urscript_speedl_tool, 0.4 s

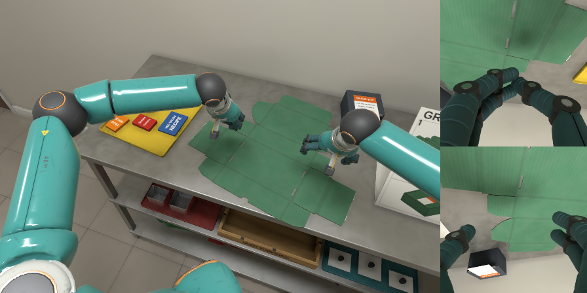R 290 634 471, 7 92 40, -93 -9 36, 90, tips 0 -54 145, 12 53 147, -12 53 147. L 35 624 579, 24 88 40, -91 6 40, 0, tips 0 6 144, 12 -2 146, -12 -2 146. Base. Camera 1633, 0 79 62, 100 0 0

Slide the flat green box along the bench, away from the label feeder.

speedl(in_tool([-0.005, -0.064, 0.217, -0.08, 0.17, 0.37]), a=5) # right
rq_move(72) # right
set_thumb([0.000, 0.000, 0.000]) # right
set_index([0.000, 0.000, 0.000]) # right
set_middle([0.000, 0.000, 0.000]) # right
speedl(in_tool([-0.094, 0.128, 0.220, 0.30, -0.34, 0.32]), a=5) # left
rq_move(255) # left
set_thumb([0.000, 0.000, 0.000]) # left
set_index([0.000, 0.000, 0.000]) # left
set_middle([0.000, 0.000, 0.000]) # left
set_base([0.000, 0.000, 0.000])
